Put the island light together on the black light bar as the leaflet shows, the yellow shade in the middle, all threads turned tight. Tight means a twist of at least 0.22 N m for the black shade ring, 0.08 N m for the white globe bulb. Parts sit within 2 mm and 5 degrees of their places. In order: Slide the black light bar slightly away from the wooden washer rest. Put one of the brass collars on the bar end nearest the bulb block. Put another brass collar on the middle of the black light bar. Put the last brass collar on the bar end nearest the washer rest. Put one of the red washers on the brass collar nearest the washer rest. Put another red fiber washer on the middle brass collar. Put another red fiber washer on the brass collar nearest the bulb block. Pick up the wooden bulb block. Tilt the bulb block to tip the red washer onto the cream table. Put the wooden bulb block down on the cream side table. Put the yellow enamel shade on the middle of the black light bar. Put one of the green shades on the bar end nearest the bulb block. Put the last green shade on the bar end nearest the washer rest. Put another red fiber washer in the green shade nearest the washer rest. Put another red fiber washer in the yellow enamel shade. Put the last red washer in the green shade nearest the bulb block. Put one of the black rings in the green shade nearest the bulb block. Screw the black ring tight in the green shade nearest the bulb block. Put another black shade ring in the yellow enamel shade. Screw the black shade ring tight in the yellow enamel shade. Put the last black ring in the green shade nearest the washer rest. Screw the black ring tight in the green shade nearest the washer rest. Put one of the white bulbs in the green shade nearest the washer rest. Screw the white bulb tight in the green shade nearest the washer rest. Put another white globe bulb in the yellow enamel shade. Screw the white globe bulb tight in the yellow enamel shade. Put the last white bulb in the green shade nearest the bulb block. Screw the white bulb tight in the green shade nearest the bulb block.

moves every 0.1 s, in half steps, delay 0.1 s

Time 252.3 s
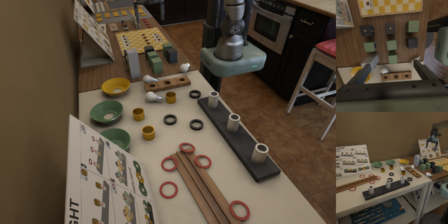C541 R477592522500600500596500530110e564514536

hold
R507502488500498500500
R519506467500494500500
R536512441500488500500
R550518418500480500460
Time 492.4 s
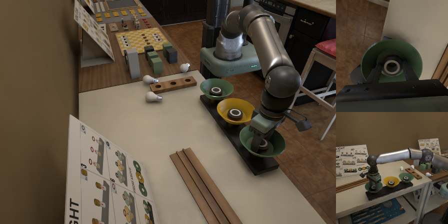C541 R568637361500600500422500437052e573571451

hold
R500500500500496500510
R500500500500496500507
R500496500
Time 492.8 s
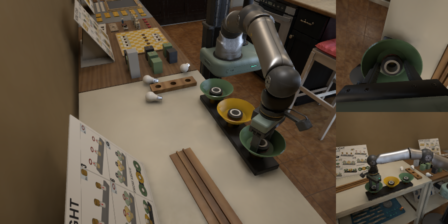C541 R568637361500600500423500436059e573571451

R498476501
R494454506
R472448525498494494500
R446456548498488486500
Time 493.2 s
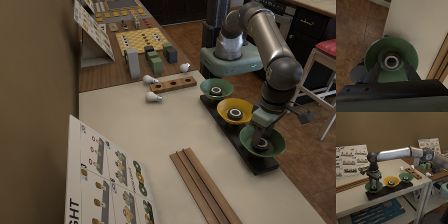C541 R565629363502600500425501434059e571565453

R424474565497486482500
R418496573495484483497
R413504579495484483500
R413504577494484481500
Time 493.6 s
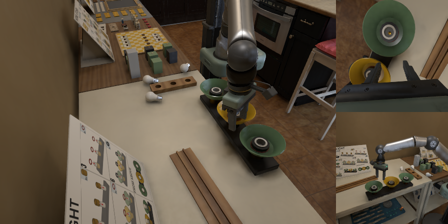C541 R547626379515599497434508426056e557549467

R413506577492484481500e426470558
R413506577492482481500
R413504577492482481500
R414504574492482480500
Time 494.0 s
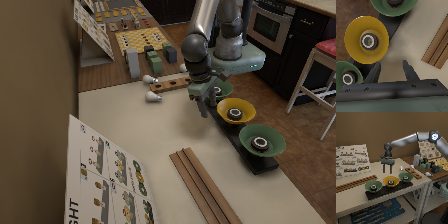C541 R528628396530595494446511417056e542543480

R415504576490482480500
R413504577490484480500
R415504576488484481500
R411506577488484481500e431522548
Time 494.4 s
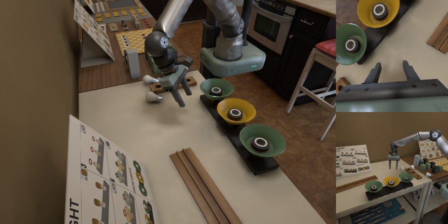C541 R509629414545589490459511409056e528545491

R411502577488484481500e431530546
R413504577488484483500e437536540
R414504574487486483500
R412506575487488483500
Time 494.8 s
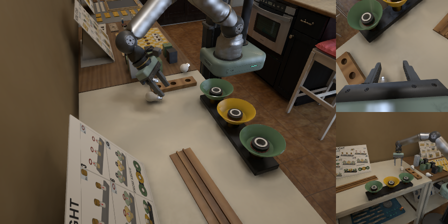C541 R489629431558581487471506404056e514552501

R419518571487488485500
R433532560490488486500
R459540538493492490500
R484540515494496494500
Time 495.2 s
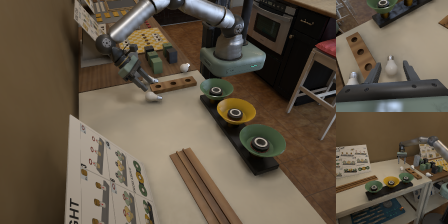C541 R474635444567573486479500402056e503565505

R497524503
hold
hold
hold
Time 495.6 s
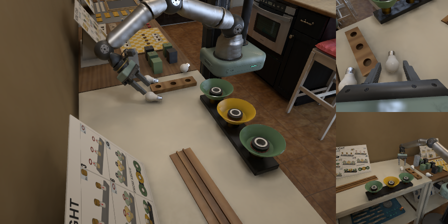C541 R474638444568572485480499402056e502567506

R508518498502500499500
R514536498
R518546497
R518544497
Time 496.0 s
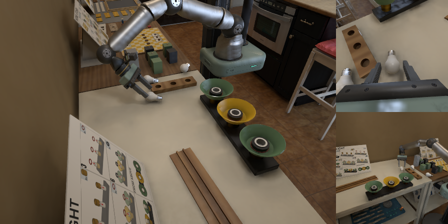C541 R476645444568572486480499402056e501568505

R513536496
R510524497e495508504
hold
R500502500
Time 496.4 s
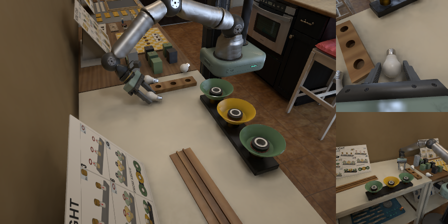C541 R479651443568572486480500402056e501570505

hold
R500500500502502499483
hold
R500500500500500500500
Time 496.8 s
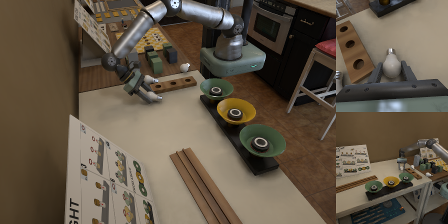C541 R479651443568572486479500402043e501570505

hold
hold
R500500500500500500494
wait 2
R500474500
R502444499498498501500
R508420493485488505500
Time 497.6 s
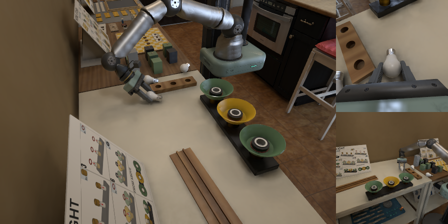C541 R479646443568572486479500402043e502566506

R516410483471476509500
R534410467460466514500
R554422450453460518500
R572444434452458521500
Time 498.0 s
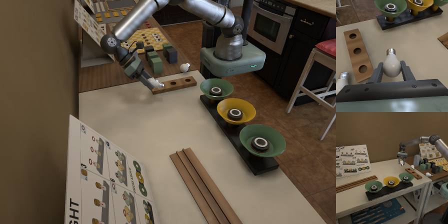C541 R484627438565574482501475403043e509553509

R585466422453456523500e530462501
R591480416453456523500
R591484416453456525500
R591488416454454527500
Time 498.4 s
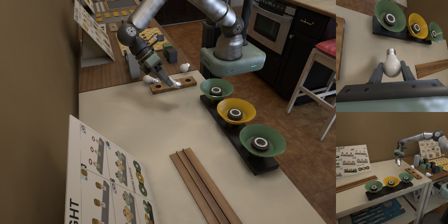C541 R503620420559577475539446425043e515546507

R591488416454454529500
R591488416456454528500
R593488415457452530500e518498469
R591488414457452532500e519502465
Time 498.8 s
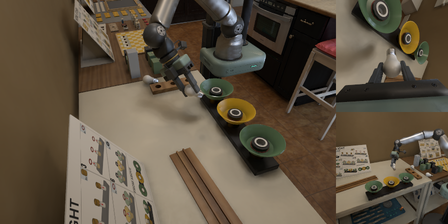C541 R524618401552580468573440467043e520544501

R591486416459454531500e525504459
R593486415462454533500e530506453
R591488416464456532500
R591488416466458531500
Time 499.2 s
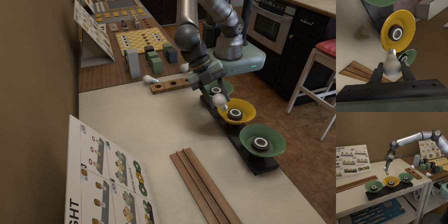C541 R545615382545581461589457514043e527546490

R589490416468458533500
R586500419470460532500
R576514429474462531500
R549532454480472523500
